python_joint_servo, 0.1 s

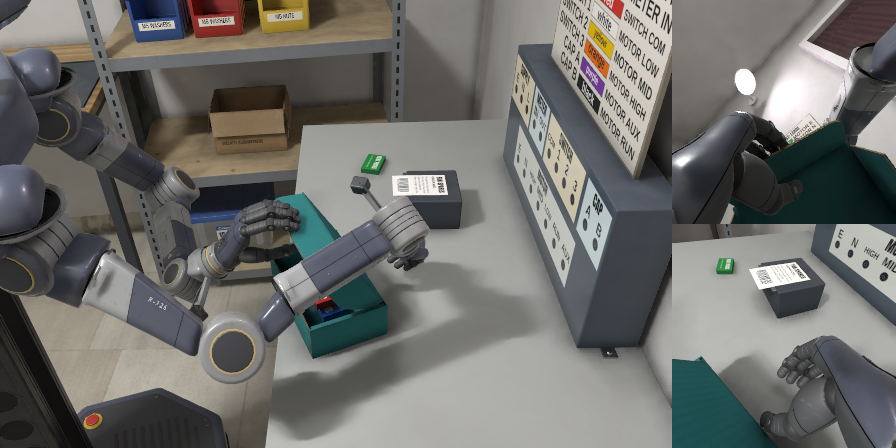R joints 25 63 -43 55 71 -83 -5, 612 -129 864, -35 36 -87, 86 49 -14, 44, tips 18 14 125, 21 73 125, 4 73 125, -12 74 122, -27 76 109. L joints 2 36 -92 88 -94 -74 97, 451 -147 976, 97 -26 0, 4 12 -99, 36, tips 16 -23 124, 21 -75 125, 4 -73 126, -13 -75 123, -28 -76 109. Torso joints 486. Base. Camera 310 -941 1614, 21 77 -61, 95 -29 -4
right.servo_j([0.436, 1.101, -0.747, 0.954, 1.245, -1.452, -0.090])
right.gripper.move(0.044)
right.move_thumb(0.018, 0.014, 0.125)
right.move_index(0.021, 0.073, 0.125)
right.move_middle(0.004, 0.073, 0.125)
right.move_ring(-0.012, 0.074, 0.122)
right.move_little(-0.027, 0.076, 0.109)
left.servo_j([0.035, 0.635, -1.602, 1.528, -1.632, -1.293, 1.699])
left.gripper.move(0.036)
left.move_thumb(0.016, -0.023, 0.124)
left.move_index(0.021, -0.075, 0.125)
left.move_middle(0.004, -0.073, 0.126)
left.move_ring(-0.013, -0.075, 0.123)
left.move_little(-0.028, -0.076, 0.109)
torso.move(0.486)
base.move(0.000, 0.000, 0.000)

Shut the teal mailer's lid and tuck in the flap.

right.servo_j([0.436, 1.101, -0.747, 0.954, 1.244, -1.451, -0.090])
right.gripper.move(0.039)
right.move_thumb(0.016, 0.020, 0.124)
left.servo_j([0.017, 0.602, -1.563, 1.609, -1.550, -1.270, 1.610])
left.gripper.move(0.050)
left.move_thumb(0.016, -0.017, 0.124)
left.move_index(0.021, -0.081, 0.125)
left.move_middle(0.004, -0.077, 0.125)
left.move_ring(-0.013, -0.078, 0.121)
left.move_little(-0.027, -0.080, 0.109)
